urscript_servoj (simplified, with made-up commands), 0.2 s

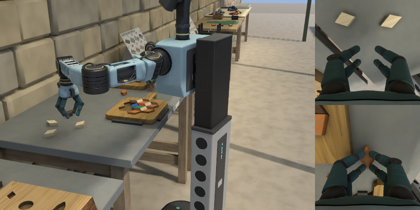R joints 66 68 -73 99 -99 87 13, 469 -349 52, 0 0 -100, -95 -30 0, 7, tips 19 -12 130, 19 11 130, -19 11 129, -19 -11 130. L joints 110 88 -110 116 -90 89 -79, 393 389 115, 0 0 -100, -29 -96 0, 32, tips 18 24 132, 19 -24 131, -19 -24 131, -19 23 131. Torso joints 709. Base. Camera -699 1342 672, 52 -78 -35, -84 -55 -1
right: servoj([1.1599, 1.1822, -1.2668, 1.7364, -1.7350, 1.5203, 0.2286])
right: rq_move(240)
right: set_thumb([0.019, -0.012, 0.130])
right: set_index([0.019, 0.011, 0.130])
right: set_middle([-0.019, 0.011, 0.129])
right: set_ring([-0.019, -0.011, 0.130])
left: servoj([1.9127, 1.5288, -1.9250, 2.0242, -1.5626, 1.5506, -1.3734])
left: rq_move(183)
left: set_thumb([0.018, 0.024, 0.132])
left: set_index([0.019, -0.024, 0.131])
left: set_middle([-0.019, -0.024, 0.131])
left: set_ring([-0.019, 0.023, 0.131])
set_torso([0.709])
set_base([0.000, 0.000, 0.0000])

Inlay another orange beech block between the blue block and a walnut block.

right: servoj([1.2036, 1.1579, -1.2340, 1.8315, -1.7107, 1.6081, 0.4759])
right: rq_move(255)
right: set_thumb([0.019, -0.008, 0.128])
right: set_index([0.019, 0.001, 0.125])
right: set_middle([-0.019, 0.003, 0.126])
right: set_ring([-0.019, -0.001, 0.126])
left: rq_move(182)
left: set_index([0.019, -0.025, 0.131])
